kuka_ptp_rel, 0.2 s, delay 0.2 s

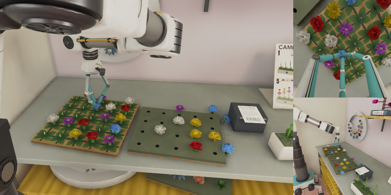R joints 64 22 -88 86 66 -80 -40, 585 -38 65, 0 1 -100, -28 96 1, 10, tips 0 -13 199, 13 7 200, -5 4 196. Torso joints 460. Base. Camera -250 -329 604, 85 7 -52, 9 -100 1

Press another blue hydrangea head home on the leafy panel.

PTP_REL {A1 0.70, A2 3.63, A3 0.64, A4 5.17, A5 0.38, A6 -1.65, A7 0.34}
GRIP(61.4)
SET_thumb({thumb_x 0.0, thumb_y -9.1, thumb_z 0.0})
SET_index({index_x 6.8, index_y 3.9, index_z -0.1})
SET_middle({middle_x -5.7, middle_y 4.0, middle_z -1.5})
SET_base({forward -0.3, left 0.0, turn_left 0.01})
